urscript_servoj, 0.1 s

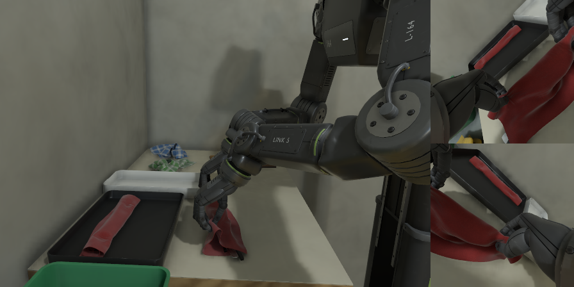R joints 5 13 -48 100 -11 -72 52, 393 -23 48, -10 3 -99, 100 0 -10, 5, tips 12 34 102, 17 51 105, 3 52 104, -11 47 102, -23 49 92. L joints 15 41 -63 109 3 -64 70, 387 138 49, -9 -4 -100, -100 0 9, 0, tips 14 -38 102, 18 -49 105, 4 -48 104, -11 -44 102, -23 -46 92. Torso joints 934. Base. Camera 354 750 373, 5 -97 -24, -100 -6 2
servoj([0.0800, 0.2236, -0.8334, 1.7475, -0.1973, -1.2549, 0.9085]) # right
rq_move(240) # right
set_thumb([0.012, 0.034, 0.102]) # right
set_index([0.017, 0.051, 0.105]) # right
set_middle([0.003, 0.052, 0.104]) # right
set_ring([-0.011, 0.047, 0.102]) # right
set_little([-0.023, 0.049, 0.092]) # right
servoj([0.2668, 0.7159, -1.0934, 1.9092, 0.0486, -1.1180, 1.2166]) # left
rq_move(255) # left
set_thumb([0.014, -0.038, 0.102]) # left
set_index([0.018, -0.049, 0.105]) # left
set_middle([0.004, -0.048, 0.104]) # left
set_ring([-0.011, -0.044, 0.102]) # left
set_little([-0.023, -0.046, 0.092]) # left
set_torso([0.934])
set_base([0.000, 0.000, 0.0000])

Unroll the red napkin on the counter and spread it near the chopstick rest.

servoj([0.0807, 0.2250, -0.8312, 1.7250, -0.1954, -1.2334, 0.9102]) # right
rq_move(255) # right
set_thumb([0.013, 0.041, 0.100]) # right
set_index([0.018, 0.045, 0.103]) # right
set_middle([0.003, 0.049, 0.104]) # right
servoj([0.2700, 0.7002, -1.0962, 1.8796, 0.0549, -1.1053, 1.2116]) # left
set_thumb([0.014, -0.043, 0.100]) # left
set_index([0.017, -0.043, 0.103]) # left
set_middle([0.004, -0.047, 0.104]) # left
set_base([0.000, 0.000, 0.0001])
